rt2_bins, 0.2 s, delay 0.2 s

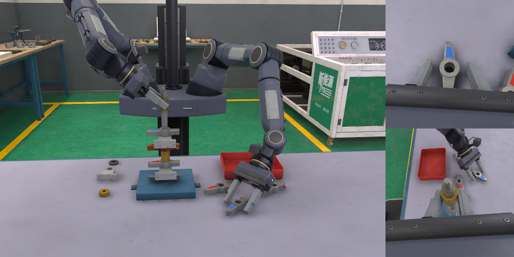R 570 -29 280, -2 76 -65, 100 2 0, 26. L 708 181 16, 51 -57 -64, -75 -66 0, 62. Base. Camera 1557 -2 548, -94 6 -33, 6 100 0

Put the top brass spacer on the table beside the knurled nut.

0 128 125 156 128 128 128 255 124 129 145 128 128 126 110 128 128 128
